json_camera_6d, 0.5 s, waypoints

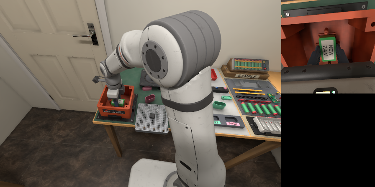R -124 43 688, 0 67 74, 11 -74 67, 37. Base. Head 8 48. Camera 579, 0 -67 -74
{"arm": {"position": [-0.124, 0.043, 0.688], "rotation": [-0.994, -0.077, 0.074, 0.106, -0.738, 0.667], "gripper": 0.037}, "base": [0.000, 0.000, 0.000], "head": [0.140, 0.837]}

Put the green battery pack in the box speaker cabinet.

{"arm": {"position": [-0.124, 0.046, 0.692], "rotation": [-0.994, -0.077, 0.074, 0.107, -0.738, 0.667], "gripper": 0.047}, "base": [0.000, 0.000, 0.000], "head": [0.140, 0.838]}
